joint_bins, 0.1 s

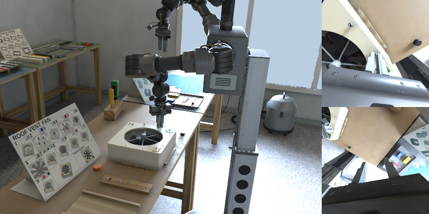R joints 144 46 -125 129 -74 32 -51, 401 -324 456, 0 0 -100, 61 -79 0, 48. L joints 82 -3 -117 109 -68 -16 -39, 351 22 109, 0 0 -100, -86 -50 0, 8. Torso joints 927. Base. Camera 120 1633 878, 13 -92 -38, -99 -15 3

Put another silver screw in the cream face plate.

128 128 128 128 128 128 128 111 128 128 128 127 128 128 127 0 128 128 128 128
